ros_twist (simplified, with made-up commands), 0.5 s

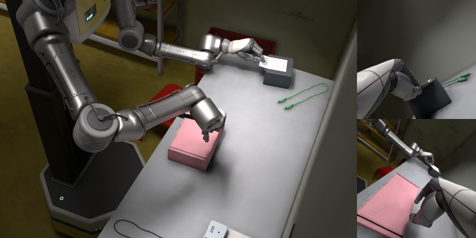R 596 -126 981, 0 -2 -100, 7 100 -2, 16, tips 15 28 134, 17 73 136, 7 47 81, -11 44 72. L 665 383 931, 81 11 -57, -57 -8 -82, 0, tips 18 -46 133, 17 -60 135, 7 -47 72, -11 -44 64. Base. Camera 810 -1095 2152, -21 63 -74, 93 35 3

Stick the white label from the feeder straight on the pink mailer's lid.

right_twist: {linear: {x: 0.000, y: 0.000, z: 0.000}, angular: {x: 0.00, y: 0.00, z: 0.00}}
right_gripper: {position: 0.016}
right_thumb: {thumb_x: 0.000, thumb_y: 0.000, thumb_z: 0.000}
right_index: {index_x: 0.000, index_y: 0.000, index_z: 0.000}
right_middle: {middle_x: 0.000, middle_y: 0.000, middle_z: 0.000}
right_ring: {ring_x: 0.000, ring_y: 0.000, ring_z: 0.000}
left_twist: {linear: {x: 0.008, y: 0.000, z: 0.048}, angular: {x: 0.00, y: 0.00, z: 0.00}}
left_gripper: {position: 0.000}
left_thumb: {thumb_x: -0.001, thumb_y: -0.001, thumb_z: 0.000}
left_index: {index_x: 0.000, index_y: 0.000, index_z: 0.000}
left_middle: {middle_x: 0.000, middle_y: -0.002, middle_z: -0.007}
left_ring: {ring_x: 0.000, ring_y: -0.005, ring_z: -0.005}
cmd_vel: {linear: {x: 0.000, y: 0.000}, angular: {z: 0.000}}
